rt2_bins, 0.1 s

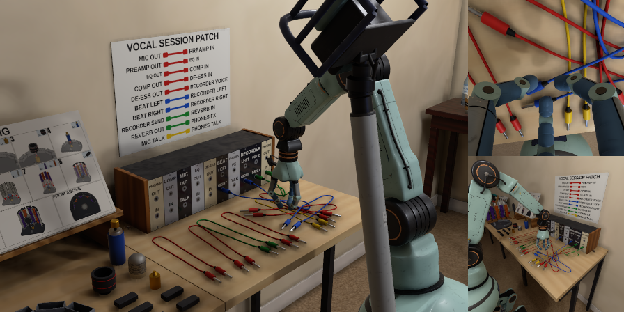R 386 -72 56, 0 0 -100, -68 -73 0, 23, tips 0 -19 146, 16 10 146, -17 10 146. Base. Camera -597 1187 782, 65 -68 -33, -72 -69 0

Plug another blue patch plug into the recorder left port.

0 127 129 124 128 128 110 214 128 128 128 128 128 128 128 128 128 128 128 128
